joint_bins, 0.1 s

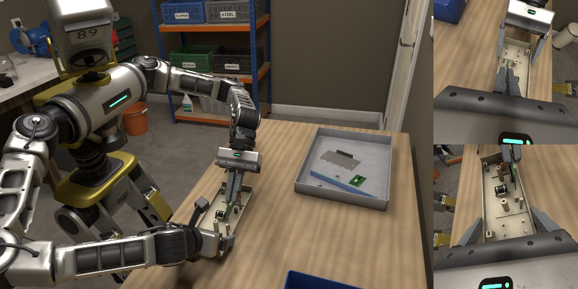R joints 61 59 -78 99 -58 53 -72, 423 -141 19, -1 77 -63, 100 2 0, 99. L joints 68 26 -73 94 -88 57 -31, 454 -60 80, 1 -71 -70, -100 -1 0, 5. Torso joints 388. Base. Camera 719 -639 622, -38 77 -51, 91 39 -10

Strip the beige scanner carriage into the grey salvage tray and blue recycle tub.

128 128 128 128 128 128 128 207 128 128 128 128 128 128 128 0 128 128 128 128
